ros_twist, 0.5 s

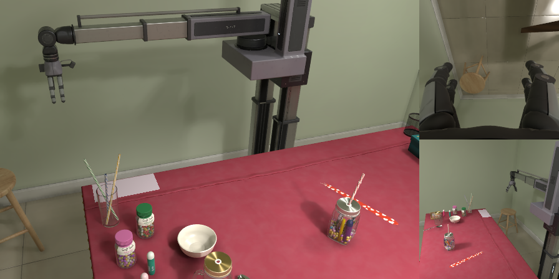R 965 3 973, 0 0 -100, 0 100 0, 126, tips 18 -74 147, 18 74 147, -18 74 147, -18 -74 147. Camera 901 1667 1648, -31 -81 -50, -94 35 3

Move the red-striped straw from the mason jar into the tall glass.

twist: {linear: {x: -0.066, y: 0.062, z: 0.001}, angular: {x: -0.02, y: -0.09, z: -0.24}}
gripper: {position: 0.108}
thumb: {thumb_x: 0.000, thumb_y: 0.024, thumb_z: 0.000}
index: {index_x: 0.000, index_y: -0.024, index_z: 0.000}
middle: {middle_x: 0.000, middle_y: -0.024, middle_z: 0.000}
ring: {ring_x: 0.000, ring_y: 0.024, ring_z: 0.000}
